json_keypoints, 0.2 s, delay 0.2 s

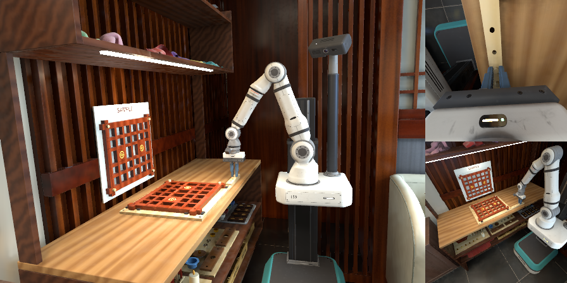R 45 -351 22, 0 0 -100, -5 -100 0, 12. Base. Camera 1615 -16 455, -95 -27 -15, -27 96 -5
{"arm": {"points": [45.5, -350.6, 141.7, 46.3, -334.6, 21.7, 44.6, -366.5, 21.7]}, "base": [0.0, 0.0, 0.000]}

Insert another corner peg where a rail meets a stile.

{"arm": {"points": [45.9, -350.8, 157.1, 46.4, -340.8, 37.1, 45.4, -360.9, 37.1]}, "base": [0.2, 0.0, 0.000]}
